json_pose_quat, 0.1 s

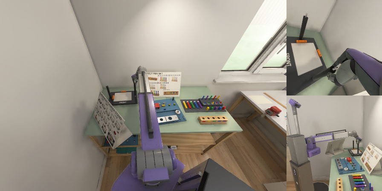R 649 -475 1037, 0 0 -100, 99 -17 0, 2, tips 18 30 122, 16 62 122, 7 32 70, -8 29 65, -17 31 58. Base. Head -49 44. Camera 11 107 1667, 48 -54 -69, -75 -66 0
{"arm": {"position": [0.649, -0.475, 1.037], "rotation": [0.002, 0.765, 0.644, 0.000], "gripper": 0.002, "thumb": [0.018, 0.030, 0.122], "index": [0.016, 0.062, 0.122], "middle": [0.007, 0.032, 0.070], "ring": [-0.008, 0.029, 0.065], "little": [-0.017, 0.031, 0.058]}, "base": [0.000, 0.000, 0.000], "head": [-0.847, 0.759]}

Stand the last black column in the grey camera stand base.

{"arm": {"position": [0.646, -0.473, 1.033], "gripper": 0.000, "thumb": [0.020, 0.051, 0.114], "index": [0.019, 0.041, 0.116], "ring": [-0.009, 0.029, 0.063], "little": [-0.016, 0.031, 0.060]}}
